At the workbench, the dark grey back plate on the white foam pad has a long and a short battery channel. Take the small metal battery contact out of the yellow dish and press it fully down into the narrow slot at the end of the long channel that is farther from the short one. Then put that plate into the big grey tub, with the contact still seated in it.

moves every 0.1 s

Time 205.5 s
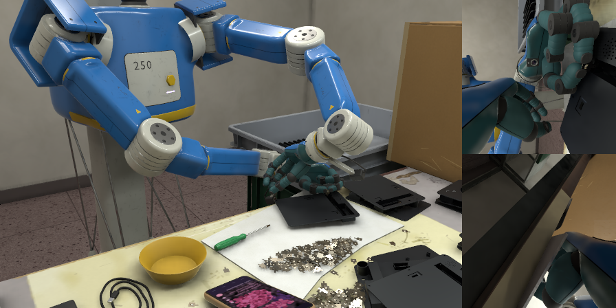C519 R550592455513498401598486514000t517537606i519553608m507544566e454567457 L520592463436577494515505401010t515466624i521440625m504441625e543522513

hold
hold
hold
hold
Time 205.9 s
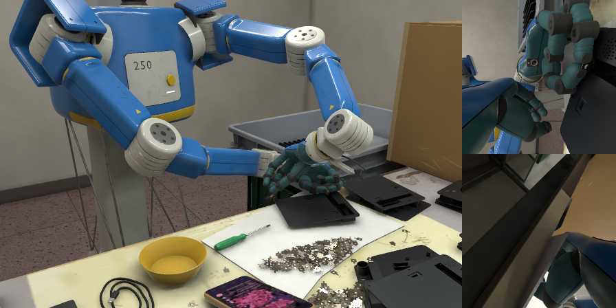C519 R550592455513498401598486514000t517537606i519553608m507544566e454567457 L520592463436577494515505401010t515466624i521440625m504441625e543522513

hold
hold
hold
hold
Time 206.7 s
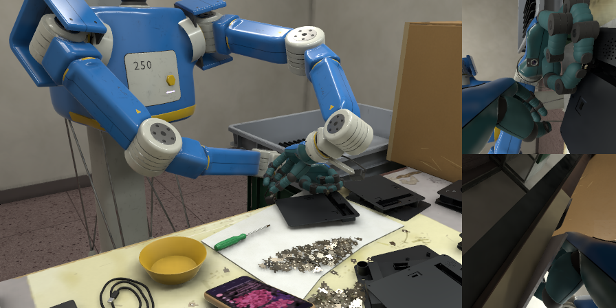C519 R550592455513498401598486514000t517537606i519553608m507544566e454567457 L520592463436577494515505401010t515466624i521440625m504441625e543522513

hold
hold
hold
hold
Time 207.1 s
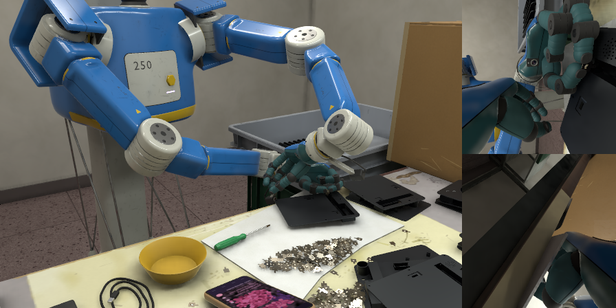C519 R550592455513498401598486514000t517537606i519553608m507544566e454567457 L520592463436577494515505401010t515466624i521440625m504441625e543522513

hold
hold
hold
hold
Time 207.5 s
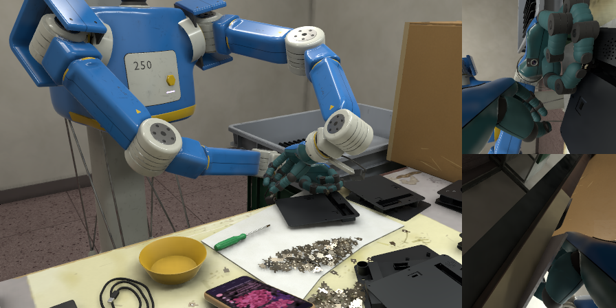C519 R550592455513498401598486514000t517537606i519553608m507544566e454567457 L520592463436577494515505401010t515466624i521440625m504441625e543522513

hold
hold
hold
hold
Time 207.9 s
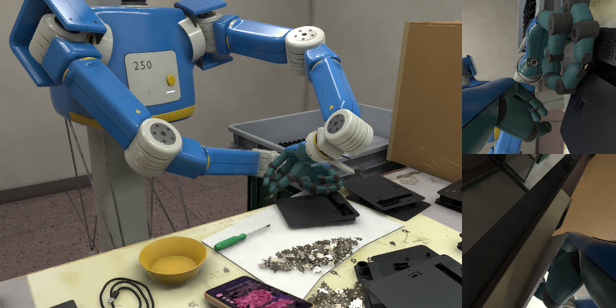C519 R550592455513498401598486514000t517537606i519553608m507544566e454567457 L520592463436577494515505401010t515466624i521440625m504441625e543522513

hold
hold
hold
hold
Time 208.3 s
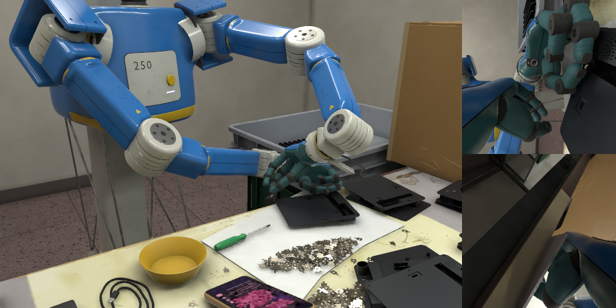C519 R550592455513498401598486514000t517537606i519553608m507544566e454567457 L520592463436577494515505401010t515466624i521440625m504441625e543522513

hold
hold
hold
hold
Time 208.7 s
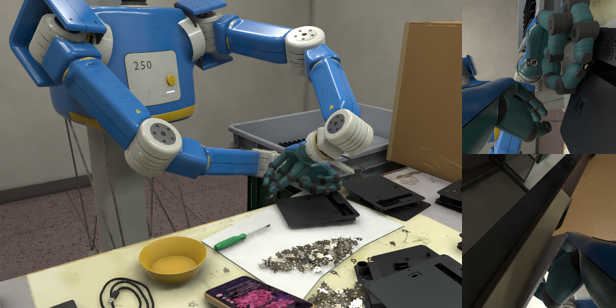C519 R550592455513498401598486514000t517537606i519553608m507544566e454567457 L520592463436577494515505401010t515466624i521440625m504441625e543522513

hold
R499499500
R499500500
hold
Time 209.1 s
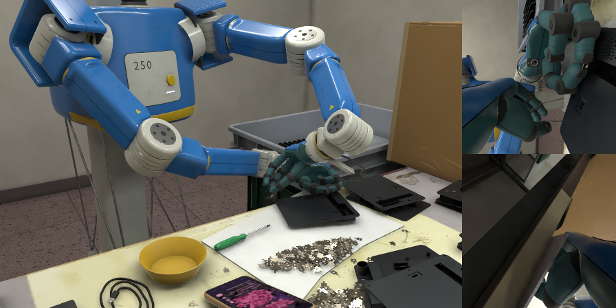C519 R550592455513498401598486514000t517537606i519553608m507544566e454567457 L520592463436577494515505401010t515466624i521440625m504441625e543522513

R499500501
hold
hold
hold
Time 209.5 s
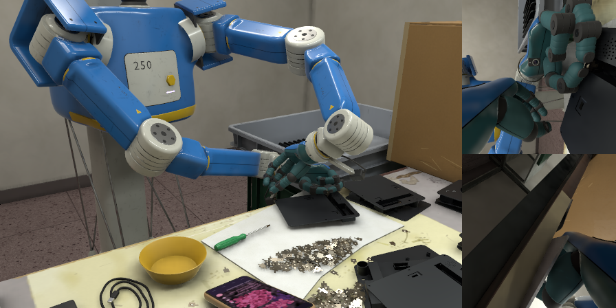C519 R550593456514498401598486514000t517537606i519553608m507544566e454567457 L520592463436577494515505401010t515466624i521440625m504441625e543522513

hold
hold
hold
hold
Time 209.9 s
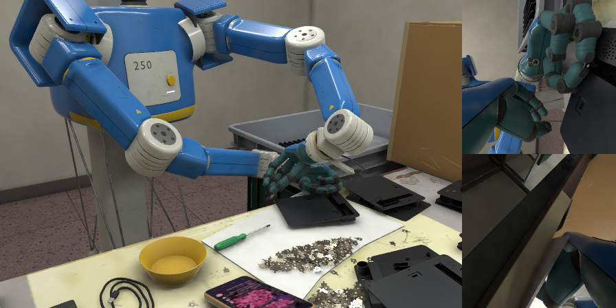C519 R550593456513498401598486514000t517537606i519553608m507544566e454567457 L520592463436577494515505401010t515466624i521440625m504441625e543522513

hold
hold
hold
hold
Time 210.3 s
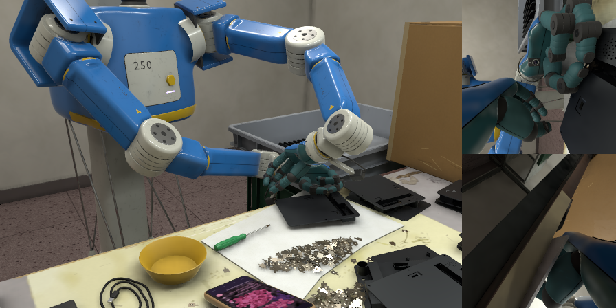C519 R550593456513498401598486514000t517537606i519553608m507544566e454567457 L520592463436577494515505401010t515466624i521440625m504441625e543522513

hold
hold
hold
hold
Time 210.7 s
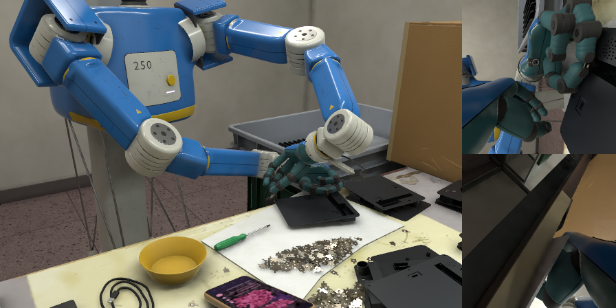C519 R550593456513498401598486514000t517537606i519553608m507544566e454567457 L520592463436577494515505401010t515466624i521440625m504441625e543522513

hold
hold
hold
hold
